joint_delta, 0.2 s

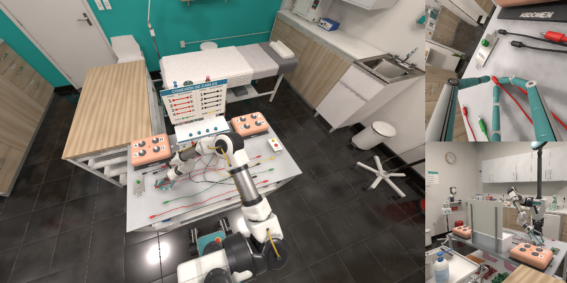R joints 123 -3 -140 92 -137 -19 65, 504 249 19, -4 76 -64, 3 -64 -76, 19, tips 0 -22 199, 11 7 200, -11 7 200. Torso joints 263. Base. Camera 146 -22 974, 53 -15 -84, -27 -96 0

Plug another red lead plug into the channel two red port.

R491500501497500504495499t500500500i500500500m500500500 B500500500
